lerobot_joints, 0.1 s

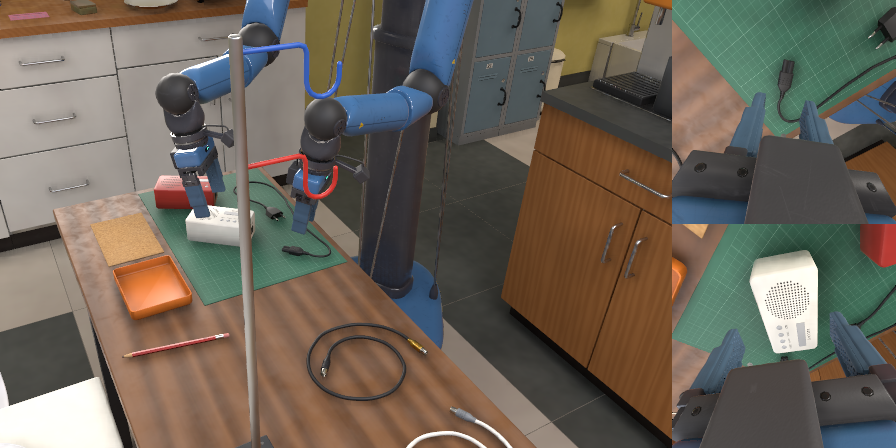R joints -13 26 70 12 -99 78, 557 -54 93, -9 19 -98, -89 -45 0, 94. L joints -6 8 95 9 -98 -64, 495 137 84, 5 -17 -98, -95 -32 0, 39. Torso joints 743. Base. Camera 1334 776 748, -70 -47 -54, -57 82 3
{"right_j1.pos": -13.5, "right_j2.pos": 26.0, "right_j3.pos": 70.0, "right_j4.pos": 11.9, "right_j5.pos": -98.5, "right_j6.pos": 78.0, "right_grip.pos": 100, "left_j1.pos": -5.9, "left_j2.pos": 8.0, "left_j3.pos": 94.7, "left_j4.pos": 9.3, "left_j5.pos": -98.5, "left_j6.pos": -63.6, "left_grip.pos": 42, "t1.pos": 742.7, "forward.pos": 0.0, "left.pos": 0.0, "turn_left.pos": 0.0}

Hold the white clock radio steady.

{"right_j1.pos": -13.6, "right_j2.pos": 25.9, "right_j3.pos": 72.0, "right_j4.pos": 12.0, "right_j5.pos": -100.3, "right_j6.pos": 78.5, "right_grip.pos": 100, "left_j1.pos": -5.9, "left_j2.pos": 8.2, "left_j3.pos": 96.2, "left_j4.pos": 9.3, "left_j5.pos": -100.1, "left_j6.pos": -63.3, "left_grip.pos": 42, "t1.pos": 722.6, "forward.pos": -0.1, "left.pos": -0.1, "turn_left.pos": 0.0}
